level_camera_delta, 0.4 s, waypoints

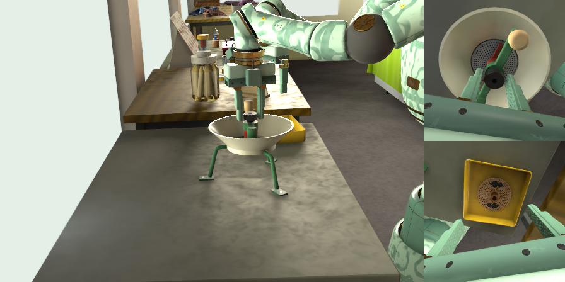R 156 340 1467, 0 100 0, -49 0 87, 110. L 74 335 1155, -1 100 0, 98 1 20, 39. Base. Camera 494, -2 32 95, 100 5 0

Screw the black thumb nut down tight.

R500500500 L500500500501399500500 B500500500
